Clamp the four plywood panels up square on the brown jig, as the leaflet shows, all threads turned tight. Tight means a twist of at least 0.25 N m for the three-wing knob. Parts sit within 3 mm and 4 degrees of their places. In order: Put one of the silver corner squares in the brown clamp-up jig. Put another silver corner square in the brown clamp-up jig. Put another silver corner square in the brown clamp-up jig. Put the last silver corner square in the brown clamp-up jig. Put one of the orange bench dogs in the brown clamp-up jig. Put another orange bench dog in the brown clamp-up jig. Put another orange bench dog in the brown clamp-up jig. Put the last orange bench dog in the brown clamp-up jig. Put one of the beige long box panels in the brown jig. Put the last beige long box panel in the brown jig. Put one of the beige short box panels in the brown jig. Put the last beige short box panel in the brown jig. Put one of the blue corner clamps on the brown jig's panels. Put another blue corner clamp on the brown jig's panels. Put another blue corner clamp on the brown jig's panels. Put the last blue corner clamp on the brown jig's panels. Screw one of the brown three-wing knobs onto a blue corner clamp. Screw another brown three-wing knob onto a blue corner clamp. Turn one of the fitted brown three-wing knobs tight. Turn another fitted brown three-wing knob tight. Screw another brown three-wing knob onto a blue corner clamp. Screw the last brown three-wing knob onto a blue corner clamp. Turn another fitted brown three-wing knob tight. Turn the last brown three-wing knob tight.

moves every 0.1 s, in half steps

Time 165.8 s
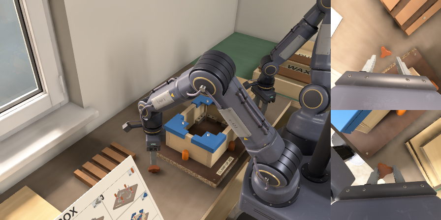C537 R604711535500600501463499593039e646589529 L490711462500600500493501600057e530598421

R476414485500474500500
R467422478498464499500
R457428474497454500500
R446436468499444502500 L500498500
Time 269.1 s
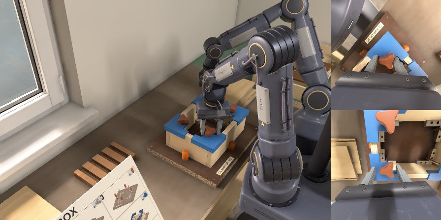C537 R547694532500600500447500415053e615597537 L543694477500600500400500494040e564582423

R501500498500500500471
hold
hold
R503500500500502500500 L501498498500504500500
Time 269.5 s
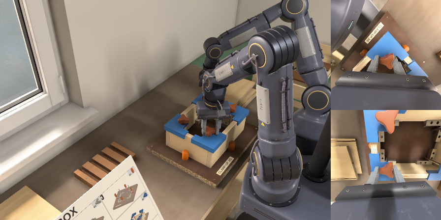C537 R547694532500600500447500415039e615597537 L543694477500600500400500494039e564582423

R503500500500534500500 L502498497500538500500
R504500498500574500500 L501498496500582500500
R504500498500596500500 L499498494500606500500
R504500495500600500500 L499498494500612500500
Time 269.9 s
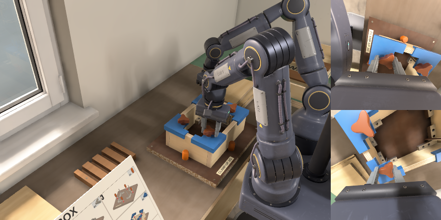C537 R547694531500600499410500456039e615596534 L542694476500600500415500553039e561583421

R502500497502600501500 L499498494500612500500
R502500497502600501500 L499498494500610500500
R502500497502598501500 L498498496500608500500
R501500496500598500500 L498498496500610500500
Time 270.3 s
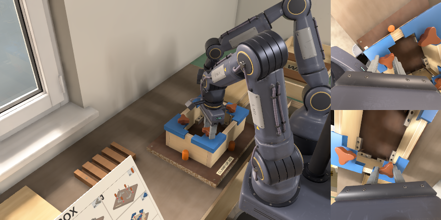C537 R547694530500600499404500529039e614593529 L542694476500600500483500599039e556584419

R501500496500600500500e489490467 L497498498500612500500
R500500497502600501500 L498498499500610500500
R500500497501598498500 L498498499500608500500
R500500497501598498500 L498498499500610500500
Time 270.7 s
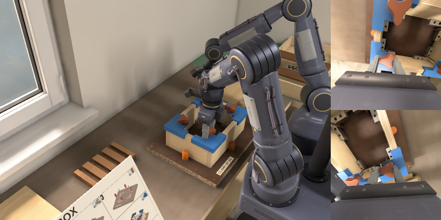C537 R547694530500600500450500587039e612591523 L541694476500600500562500578039e552585417

R498500499501600498500 L499498502500612500500
R498500499501598498500 L500498500500610500500
R498500499501598498500 L502498501500610500500
R497500500501600498500 L502498501500612500500
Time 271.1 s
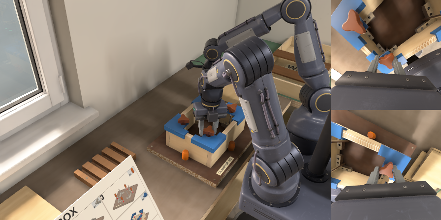C537 R546694530500600500514500599039e609590517 L540694477500600500599500516039e549587416

R499500502500598500500 L502498501500608500500
R499498502500600500500 L503498502500610500500
R499498502501598498500 L504498501500610500500
R500498503501598498500 L504498501500610500500
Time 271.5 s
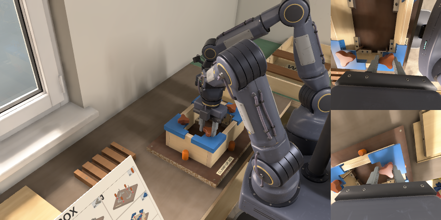C537 R545694530500600500584500555039e607590511 L541694478500600500571500430039e545588416

R500498503501600498500 L506498499500612500500
R500498503501598498500 L506498499500610500500
R500498503501598498500e479504460 L506498499500612500500
R503498502501598498500 L507498498500610500500
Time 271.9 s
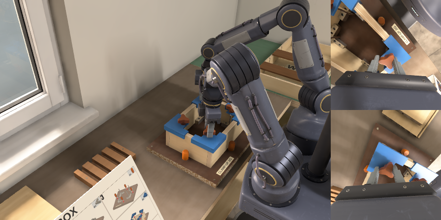C537 R545694531500600500599500483039e603590504 L542694478500600500495500400039e541590415

R503498502501598498500 L505498496500610500500
R503498502501598498500 L505498496500610500500
R504498501501600498500 L504498495500612500500
R504498501501600498500 L505498494500612500500
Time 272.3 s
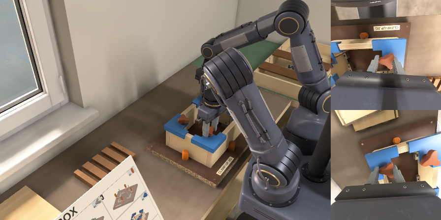C537 R546694532500600500560500420039e600591496 L542694478500600500422500437039e537592413

R504498501500598500500 L504498495500610500500
R506498499500594500500 L502498494500606500500
R504498498500572500500 L502498494500572500500
R503498500498544499500 L502498497500528500500
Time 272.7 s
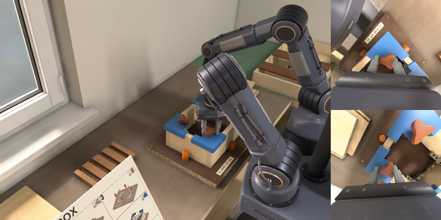C537 R546694532500600500504500400039e596593489 L543694477500600500400500495039e534595411

R501498498498528499500
R501498498500524500500
R501498498500518500500
R501498498500514500500
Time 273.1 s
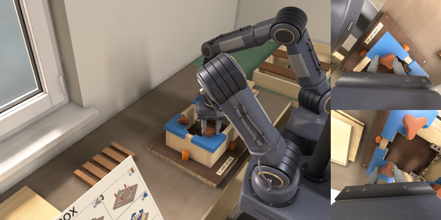C537 R546694532500600500489500401039e595594487 L543694477500600500400500496039e534595411

R501498498500510500500
R501498498500510500500
R501498498500510500500
R501498498500510500500
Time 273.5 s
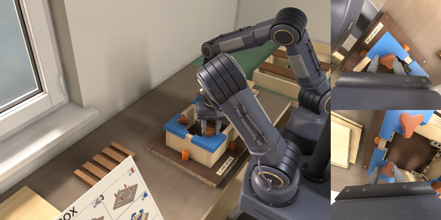C537 R547694532500600500482500402039e595594486 L543694477500600500400500496039e534595411

R501498498500510500500
R501498498500498500500 L501498498500500500500
hold
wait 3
L501498498500500500529
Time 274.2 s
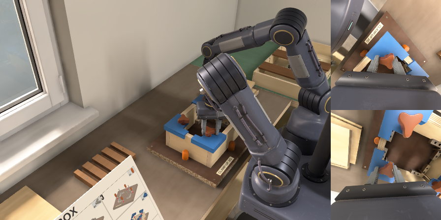C537 R547694532500600500481500402039e595595486 L543694477500600500400500496039e533595411

hold
hold
hold
hold
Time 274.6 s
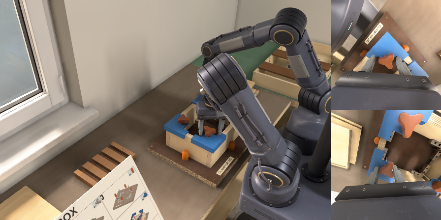C537 R547694532500600500481500402039e595595486 L543694477500600500400500496067e534595411

hold
L502500501500492500500
L502500501500456500500
L502498501500418500500
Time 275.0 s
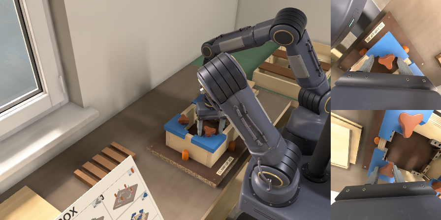C537 R547694532501600500482500402039e595595486 L542694477500600500402500481068e534594411

L500498503500402500500
L499498504500398500500
L499498504500400500500
L499498502500400500500
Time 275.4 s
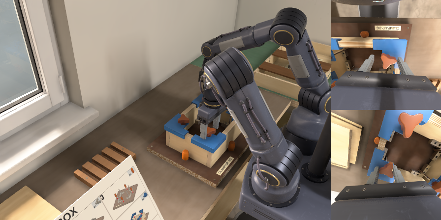C537 R547694532501600500482500402039e595595486 L542694478500600500434500425068e538592413

L497498500500396500500
L497498500499398502500
L498500499499400502500
L497500498500402500500
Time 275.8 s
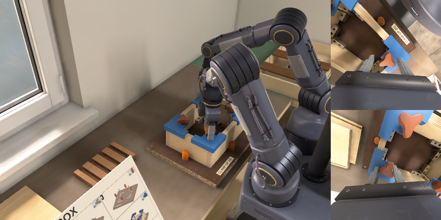C537 R547694532501600500482500402039e595595486 L541694478500600499515499401068e542590415

L500498497500424500500
L501498498500454500460
L501500498500476500460
L501500498500494500460
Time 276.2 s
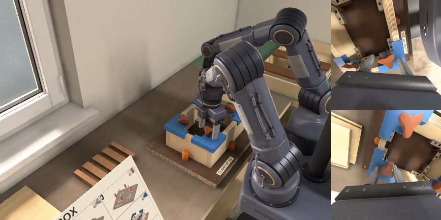C537 R547694532501600500482500402039e595595486 L541694478500600500553500416064e543589415

L501498498500500500460
hold
hold
L503498500500506500500
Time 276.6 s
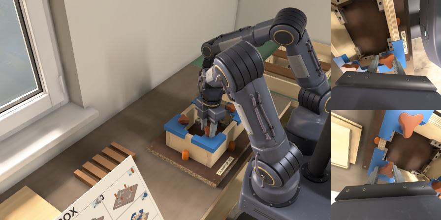C537 R547694532501600500482500402039e595595486 L541694478500600500554500416039e543589415

L503498500500540500500
L506498499500576500500
L506498499500590500500
L506498499500588500500
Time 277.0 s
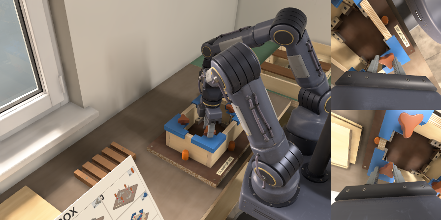C537 R547694532501600500482500402039e595595486 L541694478500600500518500402039e541590415

L506498499500564500500
L504498498500538500500
L504498498500528500500
L504498498500526500500
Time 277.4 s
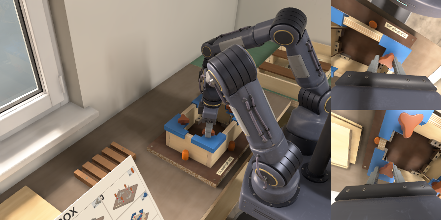C537 R547694532501600500482500402039e595595486 L542694478500600500472500404039e539591414

L504498498500528500500
L504498498500528500500
L504498498502526501500
L504498498500526500500
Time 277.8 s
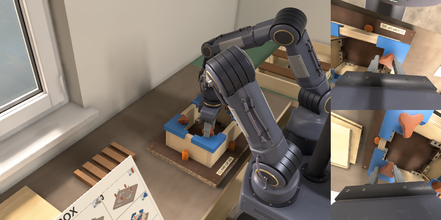C537 R547694532501600500482500402039e595595486 L542694478500600500454500411039e539591414

L504498498500528500500
L502498497500526500500
L502498497500520500500
L501498498500500500500
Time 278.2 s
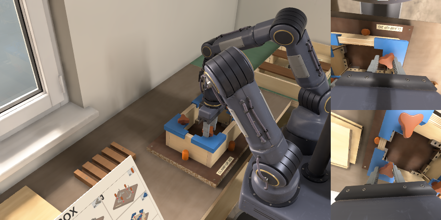C537 R547694532501600500482500402039e595595486 L542694478500600500440500420039e538592413

hold
hold
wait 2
R501498498500500500521 L501498498500496500521
hold
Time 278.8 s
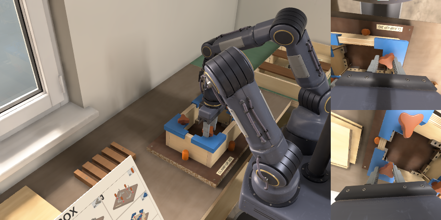C537 R547694532501600500482500402039e595595486 L542694478500600500441500419039e538592413

hold
hold
hold
hold
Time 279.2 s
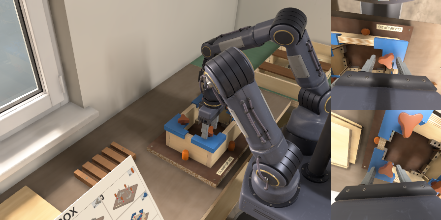C537 R546694532501600500482500402060e595595486 L542694478500600500442500419060e538592413

hold
R504486501 L502484501
R504470501 L503464500
R505448504500496500500 L498442489500486500500
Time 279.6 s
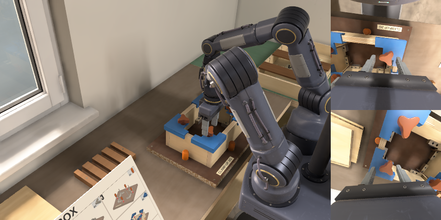C537 R547691532501600500482500402060e596594486 L542691478500600500442500419060e540591412

R507430508500492500500 L489428475500468500500
R516434526500472500500 L479434457500444500500
R529448551500448500500 L470448439500422500500
R539460565500436500500 L467462434500414500500
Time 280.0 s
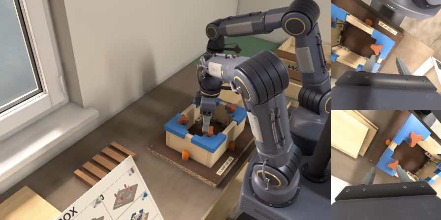C537 R551677540501600500511500401060e604589491 L536676467500600501488501401060e552587399

R543464571500430500500 L466468431500412500500
R543466571500428500500 L465470430497410500500
R541466569499428502500 L465470430497408500500
R537470562499436502500 L469472438500418500500
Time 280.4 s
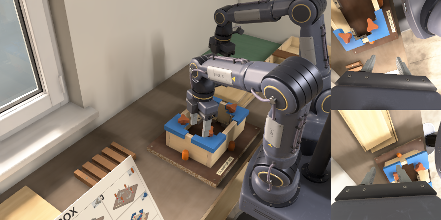C537 R560669556500600500560500420060e613586504 L528669452500600500553500415060e564585389

R531476552500446500500 L473476446500428500500
R523482539501460498500 L477482456500444500500
R516486526500474500500 L485486469497464500500
R509492511500486500500 L493492482497480500500
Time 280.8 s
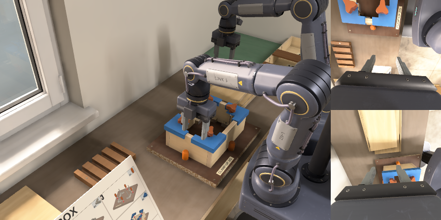C537 R564666563500600499579500439060e617586510 L524666444500600500580500441060e571585386

R505496504
hold
R501498498502500501500
hold
